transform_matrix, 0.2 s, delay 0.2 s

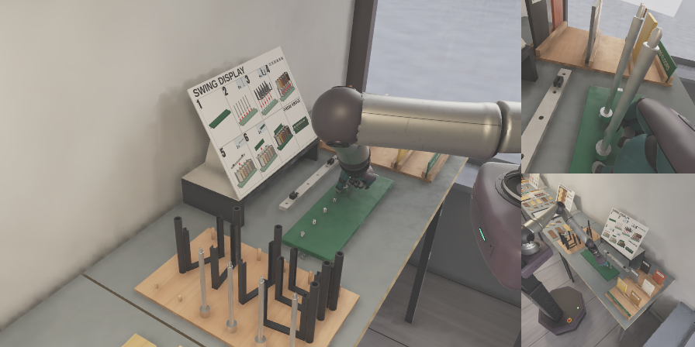R 387 -391 28, 32 -23 -92, -59 -81 0, 21, tips 14 22 124, 15 72 125, 7 44 74, -10 40 66, -21 38 59. Base. Camera 393 773 773, 17 -83 -53, -98 -21 1
matrix: 0.745 -0.587 0.317 0.387 -0.541 -0.809 -0.228 -0.391 0.390 -0.001 -0.921 0.028; gripper: 0.021; thumb: 0.014 0.022 0.124; index: 0.015 0.072 0.125; middle: 0.007 0.044 0.074; ring: -0.010 0.040 0.066; little: -0.021 0.038 0.059
base: 0.000 0.000 0.000

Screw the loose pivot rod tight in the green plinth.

matrix: 0.745 -0.587 0.317 0.387 -0.541 -0.809 -0.228 -0.391 0.390 -0.002 -0.921 0.023; gripper: 0.017; thumb: 0.015 0.026 0.124; index: 0.015 0.068 0.125; little: -0.020 0.039 0.059
